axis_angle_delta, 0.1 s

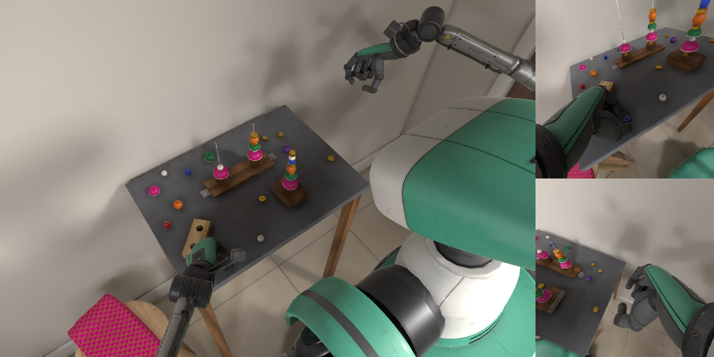R 515 -274 208, -12 41 -90, 99 0 -14, 17, tips 17 24 106, 17 69 108, 7 44 74, -10 40 66, -21 39 60. L 398 215 17, -7 -42 -91, -98 18 -1, 4, tips 15 -33 124, 16 -60 126, 7 -44 72, -10 -40 64, -21 -39 57. Base. Camera 39 348 841, 48 -34 -81, -59 -81 -1

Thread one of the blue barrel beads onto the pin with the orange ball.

right gripper: 1.7; thumb: 0.0 0.0 0.0; index: -0.1 0.0 0.0; middle: 0.0 0.0 0.0; ring: 0.0 0.0 0.0; little: 0.0 0.0 0.0
left position: 0.2 -0.2 1.1; gripper: 0.0; thumb: 0.1 -0.5 -0.1; index: 0.0 0.3 -0.1; middle: 0.0 0.0 -0.3; ring: 0.0 0.0 -0.2; little: 0.0 -0.1 -0.2
base: 0.0 0.0 0.0
